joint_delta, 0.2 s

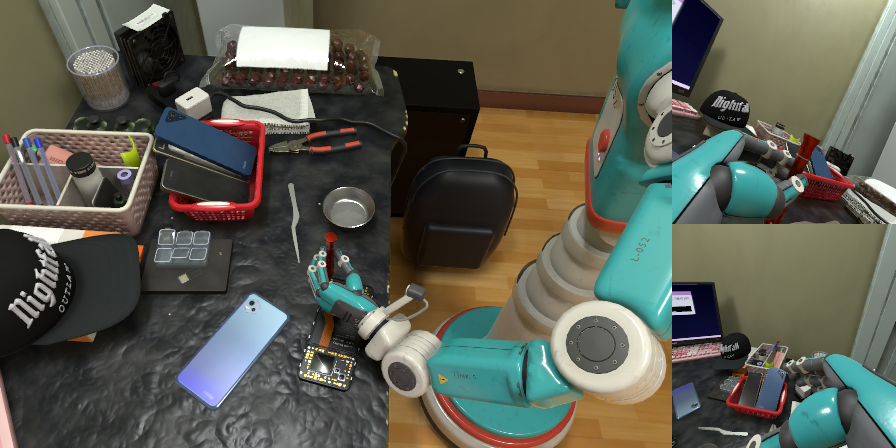R joints 84 44 -37 91 -89 71 -128, 423 -94 344, -5 79 -61, 99 10 5, 63, tips 10 -8 81, 14 69 82, 3 70 83, -8 70 80, -19 69 68. L joints 26 62 -53 73 40 48 101, 390 241 96, 42 -91 -2, -88 -40 -26, 6, tips 12 -25 81, 13 -42 84, 2 -40 83, -9 -39 80, -14 -26 40. Torso joints 298. Camera 300 585 632, 15 -59 -80, -96 -27 2

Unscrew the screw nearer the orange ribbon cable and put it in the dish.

L504490496483493507504494t499486494i500511497m500505498r500501500l501500500
